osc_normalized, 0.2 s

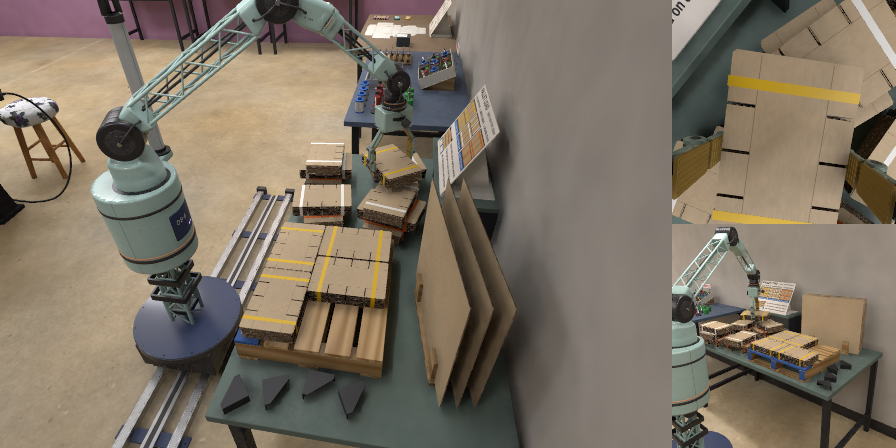R 894 350 218, 1 2 -100, -84 -55 -2, 150. Base. Camera 938 -1083 1055, -15 76 -63, 99 17 -3

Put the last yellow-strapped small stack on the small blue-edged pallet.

[-0.031, -0.295, -0.004, -0.002, -0.009, 0.106, -0.60, 0.000, 0.000, 0.000]
